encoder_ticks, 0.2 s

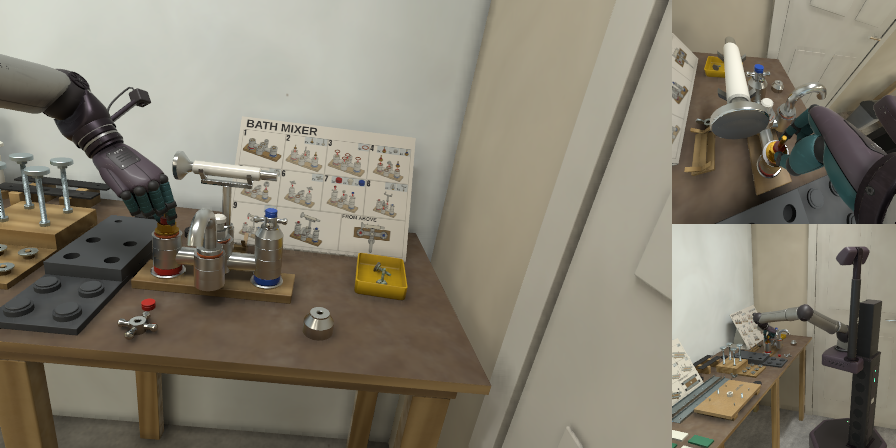R joints -63 61 -62 70 8 81 130, 584 163 128, 33 -15 -93, -33 -94 4, 6, tips 12 32 124, 15 61 125, 7 45 63, -10 43 56, -22 41 51. Torso joints 604. Base. Camera 35 -284 407, 90 23 -36, 29 -95 12
1331,2741,1345,2842,2137,2965,3526,6,12,32,124,15,61,125,7,45,63,-10,43,56,-22,41,51,604,0,0,2048

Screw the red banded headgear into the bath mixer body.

1463,2824,1355,2614,2234,3247,3731,0,18,47,120,18,46,120,7,45,62,-10,43,56,-21,41,51,604,0,0,2048
